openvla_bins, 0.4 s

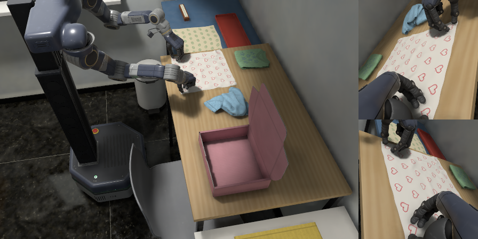R 24 -155 1570, 3 61 79, 55 -67 50, 16, tips 15 30 124, 24 61 126, 6 62 125, -10 40 66, -21 39 60. L -21 -340 1721, 4 64 77, -84 -40 37, 18, tips 15 -30 125, 24 -63 125, 6 -62 125, -10 -40 66, -22 -39 60. Base. Camera 1996, -1 -63 -78

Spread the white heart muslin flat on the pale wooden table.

128 128 128 128 128 128 9 128 132 128 128 123 128 128 122 128 128 128 128 128 128 128 128 128 128 128 128 128 8 129 123 128 128 134 128 128 134 128 128 128 128 128 128 128 128 128 128
